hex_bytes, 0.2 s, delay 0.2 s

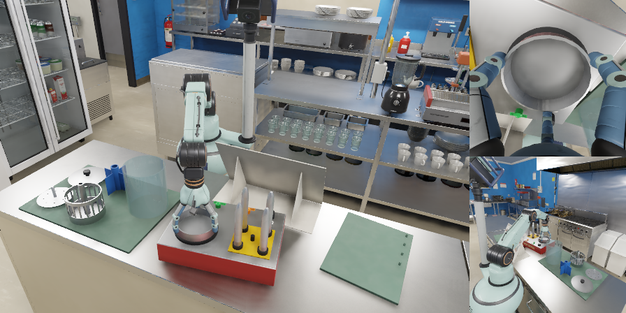R -103 729 824, 0 100 0, -89 0 45, 124, tips 0 -70 148, 60 34 147, -62 35 147. Base. Camera 852, 2 50 86, 100 -3 0

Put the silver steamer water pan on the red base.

8027FB80480080080043E8007617F68E687A8077148787FC800800800
